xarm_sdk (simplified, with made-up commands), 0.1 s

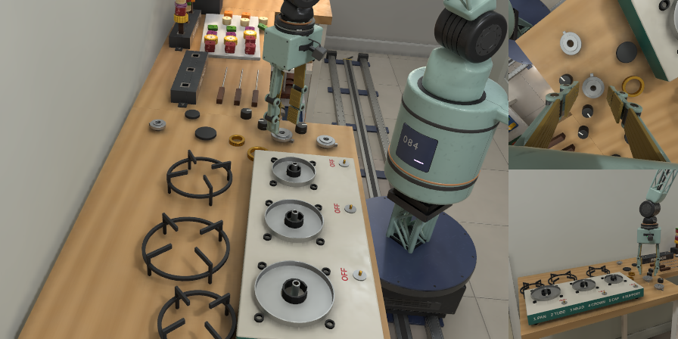R 572 -139 62, 0 0 -100, 99 11 0, 66. Base. Camera 1406 683 743, -54 -60 -59, -77 63 7
arm.set_servo_cartesian([572.3, -138.6, 62.0, 179.9, -0.1, 96.6])
arm.set_gripper_position(317)
base.move(0.0, 0.0, 0.0)

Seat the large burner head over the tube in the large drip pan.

arm.set_servo_cartesian([572.2, -138.6, 54.6, 179.9, 0.0, 96.6])
base.move(0.1, 0.1, 0.0)
